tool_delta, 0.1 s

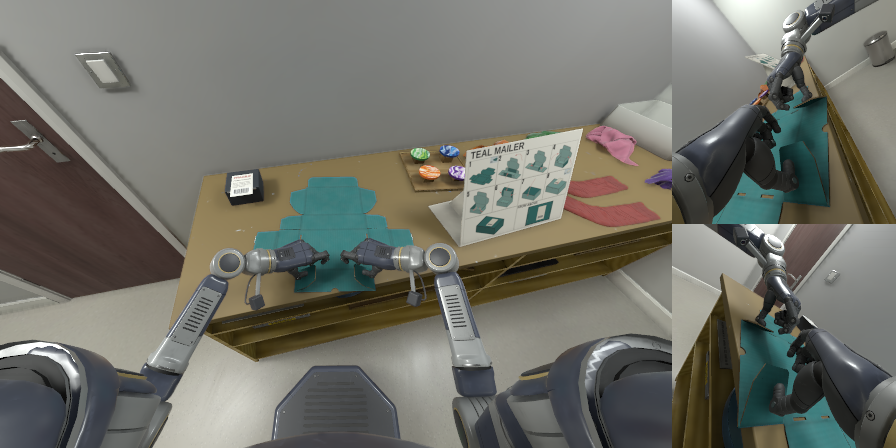R 51 579 308, -43 89 16, -84 -45 30, 29, tips 16 16 107, 16 77 108, 6 44 74, -10 40 66, -21 39 60. L -57 579 305, 42 89 17, -82 46 -34, 30, tips 16 -16 107, 16 -78 107, 6 -44 74, -10 -40 66, -21 -39 59. Base. Head -1 51. Camera 1417, 0 78 63, 100 0 0

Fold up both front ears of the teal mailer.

R502500509493500500500t500498499i500500500m500500499r500500499l500500499 L501500509507500500501t500502499i500500500m500500501r500500499l500500500 B500500500
